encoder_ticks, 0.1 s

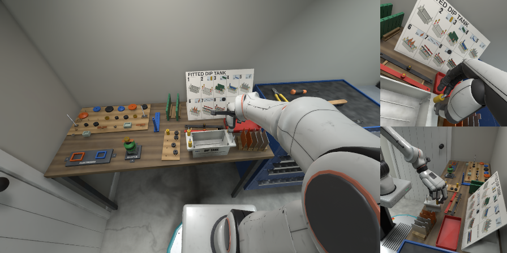R joints 6 -10 135 -19 21 9, 531 -48 129, 0 -5 -100, 99 -16 1, 31, tips 21 41 176, 34 93 178, 9 92 178, -14 56 91, -31 56 83. Torso joints 496. Base. Camera 19 157 710, 66 0 -75, 1 -100 0
2117,1934,3580,1833,2290,2145,31,21,41,176,34,93,178,9,92,178,-14,56,91,-31,56,83,496,0,0,2048

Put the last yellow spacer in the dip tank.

2116,1912,3557,1844,2343,2105,31,22,41,176,34,93,178,9,92,178,-14,56,93,-30,56,83,496,0,0,2048
